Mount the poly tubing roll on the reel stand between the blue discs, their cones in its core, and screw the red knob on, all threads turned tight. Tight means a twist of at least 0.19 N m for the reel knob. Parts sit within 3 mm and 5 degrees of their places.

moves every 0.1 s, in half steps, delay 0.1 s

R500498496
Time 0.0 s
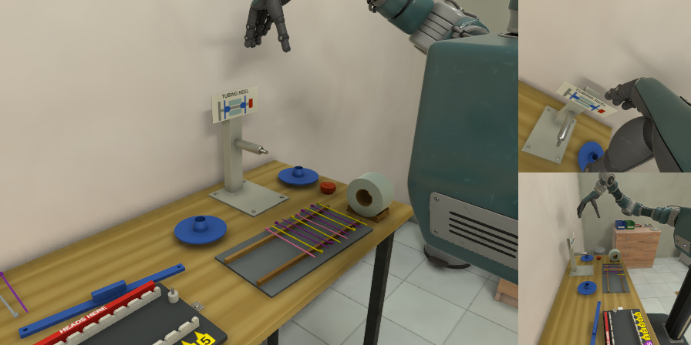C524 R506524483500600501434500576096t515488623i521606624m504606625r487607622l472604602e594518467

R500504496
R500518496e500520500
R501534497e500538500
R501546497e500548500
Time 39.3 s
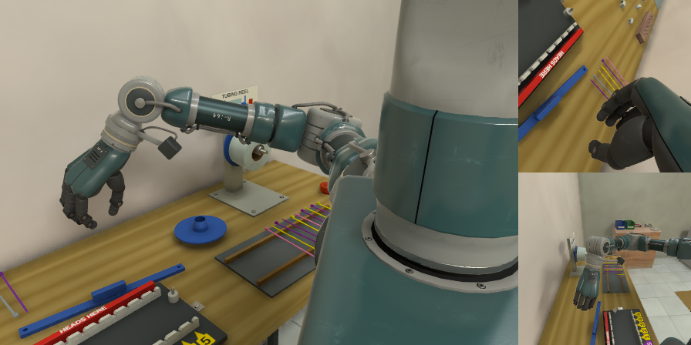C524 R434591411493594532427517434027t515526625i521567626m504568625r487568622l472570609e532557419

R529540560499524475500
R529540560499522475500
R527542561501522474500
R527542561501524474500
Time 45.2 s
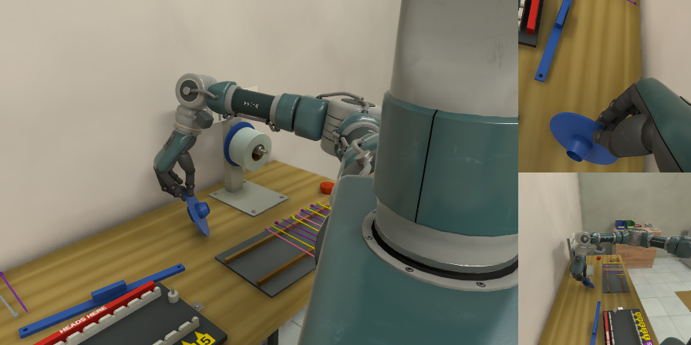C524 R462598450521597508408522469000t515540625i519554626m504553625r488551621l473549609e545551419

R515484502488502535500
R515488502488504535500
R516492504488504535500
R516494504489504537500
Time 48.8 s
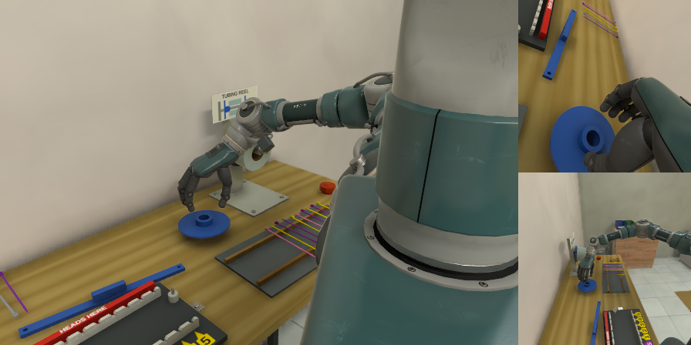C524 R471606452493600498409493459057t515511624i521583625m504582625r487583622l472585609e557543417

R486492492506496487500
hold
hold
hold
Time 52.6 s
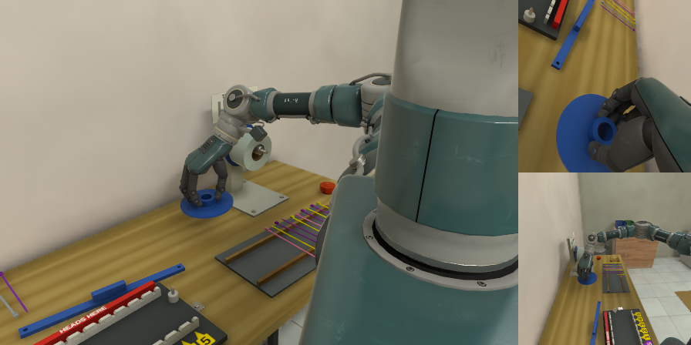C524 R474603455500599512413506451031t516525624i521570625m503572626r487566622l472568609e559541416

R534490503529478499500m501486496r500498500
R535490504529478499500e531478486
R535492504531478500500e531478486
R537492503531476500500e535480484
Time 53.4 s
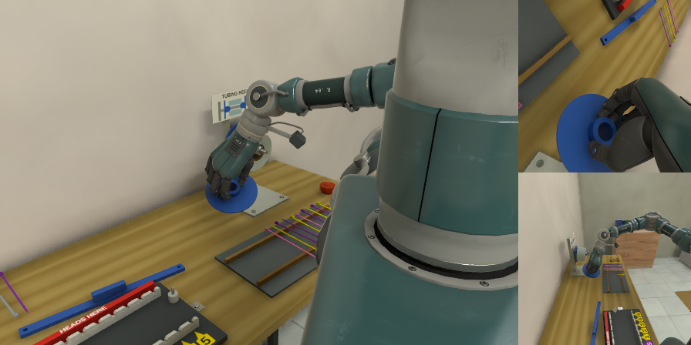C524 R489599459490584553434534433031t516525624i521569625m504571626r487564622l472566609e574529408

R537494503529478499500
R535492504529478499500
R536492506531478500500
R536494506531478500500
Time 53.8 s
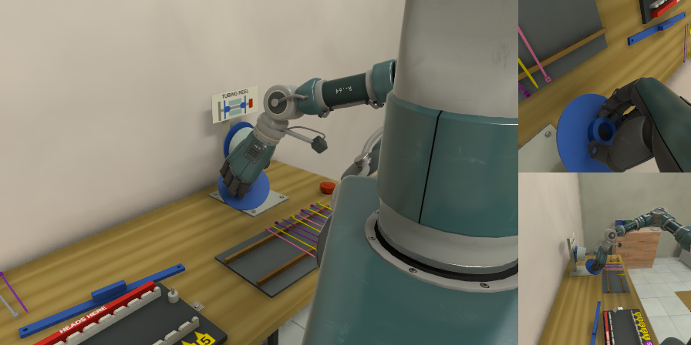C524 R497598461480570568446550433031t516525624i521569625m504572626r487564622l472566609e581524402

R536494506529478499500t501528490i500484496m501486495
R536494506529476499500
R536494506531476500500
R536494506531478500500
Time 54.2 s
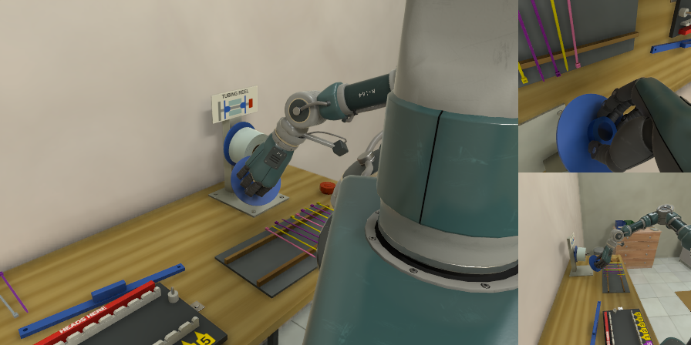C524 R504596463467553578457565437031t515525624i522569625m504572626r487564622l472566609e588522396

R536496506529478499500
R535496507529478499500
R532494511531478500500
R528494516531478500500
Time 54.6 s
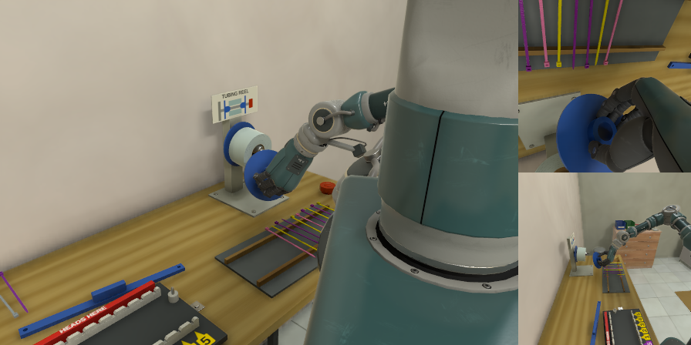C524 R511595466454535581467579448031t515525624i522569625m504572626r487564622l472566609e595524390

R522494522529478499500
R517492525529478499500
R513490529531478500500
R510490532531478500500
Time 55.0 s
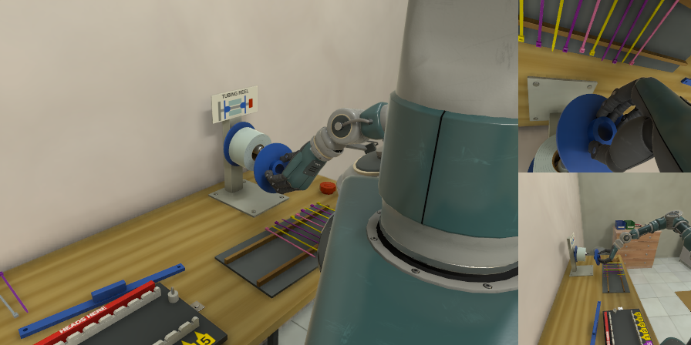C524 R515593471440517578475589462031t515525624i522569625m504572626r487564622l472566609e601534386

R510492532529478499500
R509492530527480498500
R506492525522484498500
R503494517518488499500
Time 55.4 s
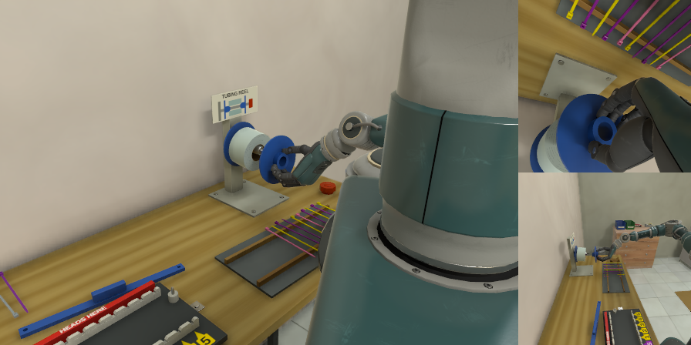C524 R517591478429503571480595476031t515525624i522569625m504572626r487564622l472566609e603547385

R501496506512494500500
hold
R499498498500500500500
R497498499
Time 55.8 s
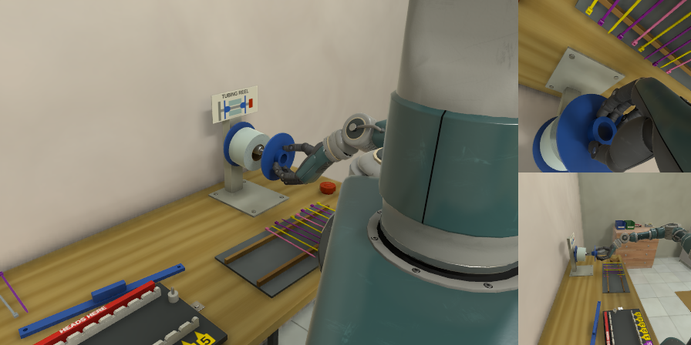C524 R517590479427500569481596480031t515525624i522569625m504572626r487564622l472566609e603550384

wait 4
R496498498
hold
hold
hold
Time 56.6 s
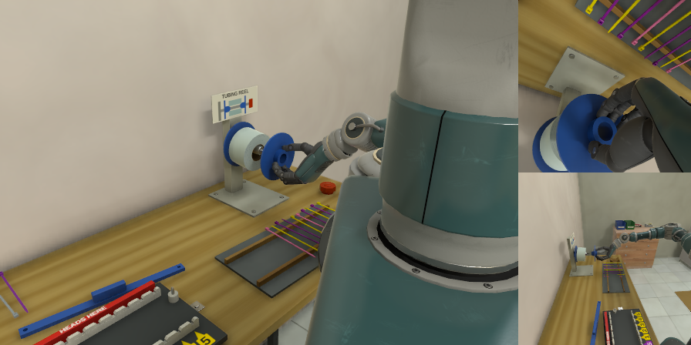C524 R517590479427500569481596480031t515525624i522569625m504572626r487564622l472566609e603549385

R495500503500498500500
R492500510499496498500m500485494
R488498514499496498500
R484498517499496498500
R483498518e479514524
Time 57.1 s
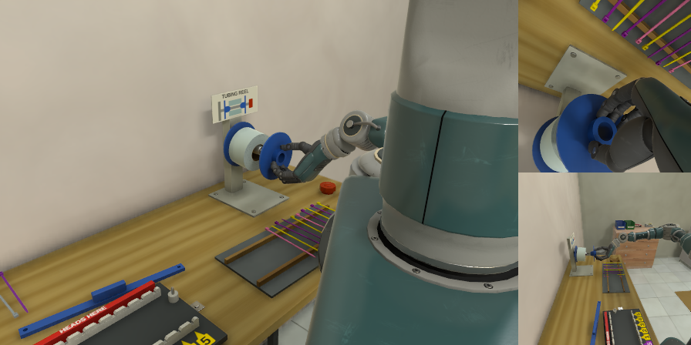C524 R515590481426501567482596479031t515525624i522569625m503571626r487564622l472566609e601551388

R482500516
R484500512
R485498509
R486498508
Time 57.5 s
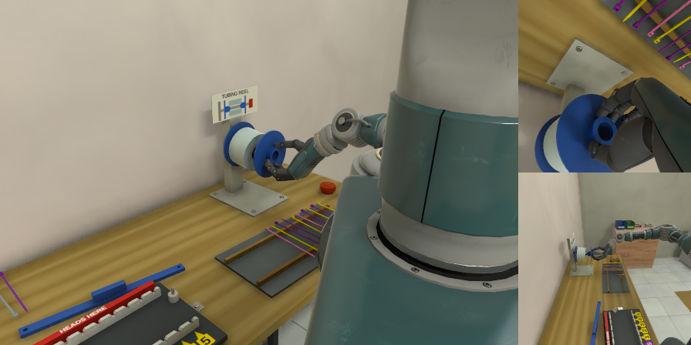C524 R512591485425501566483596479031t515525624i522569625m503571625r487564622l472566609e598551392

R486498508
R486498508
R486498511
R483498510
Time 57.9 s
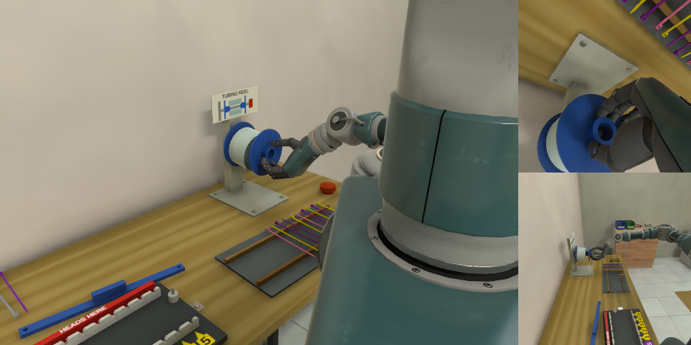C524 R509590488425501566483596479031t515525624i522569625m503571625r487564622l472566609e595551394

R481498511t500521494i499488497m501487495
R484500512t499519495i499489497
R485498509t500522494i499488497
R488498507t500526492i499486496m501486495
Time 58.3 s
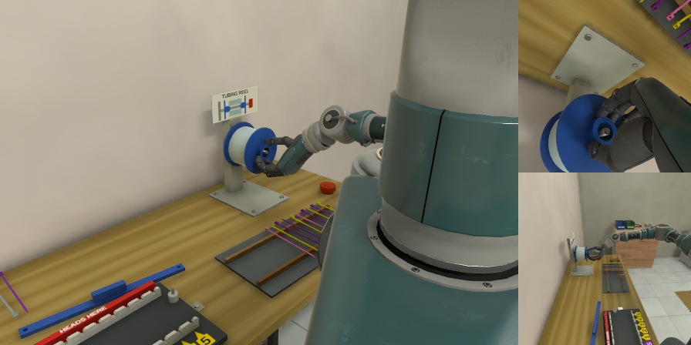C524 R506590491425501566483596479031t515524624i521569625m504571625r487564622l472566609e592551397

R489498504t501530490i499485496m501486495
R490498503
R494498501t501529490
R496498500
